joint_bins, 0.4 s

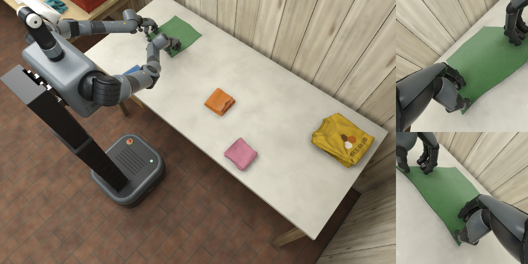R joints 51 1 -67 41 21 -41 56, 665 76 822, -1 1 -100, 97 24 0, 31, tips 17 23 123, 26 71 125, 6 70 124, -15 71 121. L joints 35 40 -52 65 38 -35 31, 683 275 822, 0 0 -100, -99 13 0, 32, tips 17 -23 124, 26 -70 125, 6 -71 125, -15 -71 121. Torso joints 764. Base. Camera -128 -928 2230, 30 32 -90, 66 -75 -4

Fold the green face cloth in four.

129 127 128 126 129 129 127 83 128 128 128 128 128 128 128 128 128 128 128 128 128 128 128 128 128 128 128 84 128 128 128 128 128 128 128 128 128 128 128 128 128 128 128 128
